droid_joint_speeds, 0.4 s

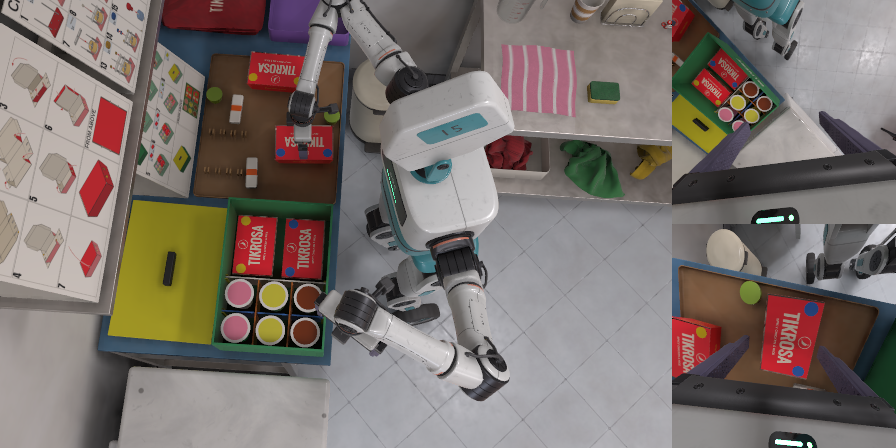R joints 104 71 -117 134 -99 84 -104, 310 -312 113, -2 -14 -99, 21 97 -14, 127. L joints 165 52 -126 94 -47 115 -103, 337 330 494, 0 0 -100, -64 77 0, 128. Torso joints 397. Base. Camera 434 482 1836, -9 -28 -96, -98 22 3

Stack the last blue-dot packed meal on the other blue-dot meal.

[-0.19, -0.13, -0.25, -0.12, -0.30, -0.30, 0.10, 0.01, 0.00, 0.00, 0.00, 0.01, 0.00, 0.00, 0.00, 0.00, 0.002, 0.000, 0.000, 0.000]
